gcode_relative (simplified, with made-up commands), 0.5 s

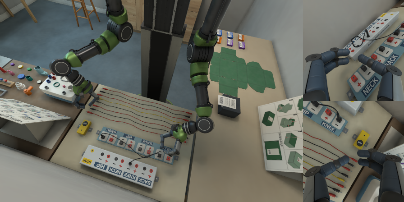R 399 -274 134, 42 10 -90, 57 -80 18, 17, tips 0 -18 129, 12 16 131, -12 17 131. L 497 174 118, 82 -47 -33, -58 -66 -48, 18, tips 0 18 130, 12 -17 131, -12 -16 131. Base. Camera 664 124 810, -52 -10 -85, -28 96 6

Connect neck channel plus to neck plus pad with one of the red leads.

T1 G91 G1 X-2.7 Y-5.9 Z-21.8 A-5.8 B4.3 C15.0 S17.0
T2 G91 G1 X-28.1 Y35.0 Z-14.3 A14.7 B10.7 C-5.0 S16.9
